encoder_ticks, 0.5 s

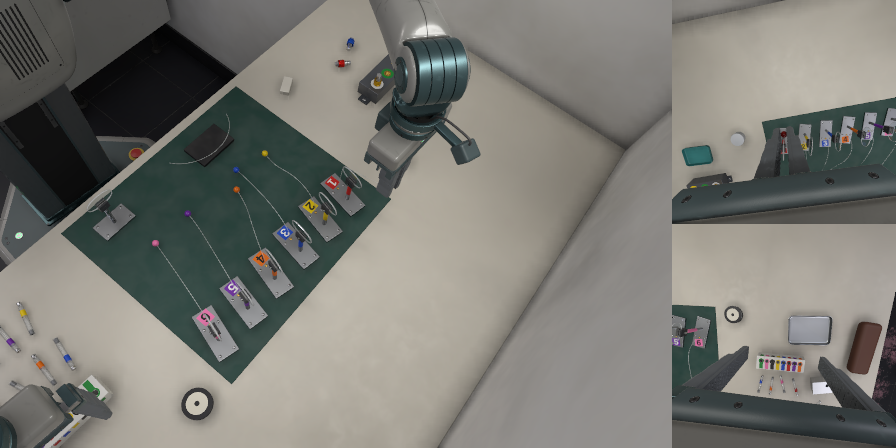R joints 105 40 -93 85 -79 97 -134, 670 -272 150, 0 0 -100, 0 -100 0, 128. L joints 110 37 -102 72 105 -95 38, 710 312 168, 0 -1 -100, 6 -100 1, 11. Torso joints 557. Camera 880 -82 869, -23 36 -90, 72 69 9
3246,2499,987,3014,1149,3156,520,128,3303,2474,891,2872,3243,965,2476,11,557

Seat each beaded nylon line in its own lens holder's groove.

3247,2499,987,3013,1150,3157,519,128,3269,2459,872,2846,3233,1007,2459,10,556
